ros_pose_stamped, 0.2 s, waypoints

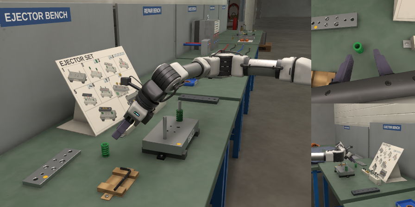R 753 429 79, 59 29 -76, 45 -89 0, 45. Base. Camera 214 1009 435, 54 -78 -32, -83 -56 -2
pose: {position: {x: 0.7535, y: 0.4288, z: 0.0791}, orientation: {x: -0.912, y: -0.215, z: -0.340, w: 0.080}}
gripper: {position: 0.0448}
base: {forward: 0.0000, left: 0.0000, turn_left: 0.000}

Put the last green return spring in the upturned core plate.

pose: {position: {x: 0.7561, y: 0.4450, z: 0.0640}, orientation: {x: -0.913, y: -0.203, z: -0.344, w: 0.076}}
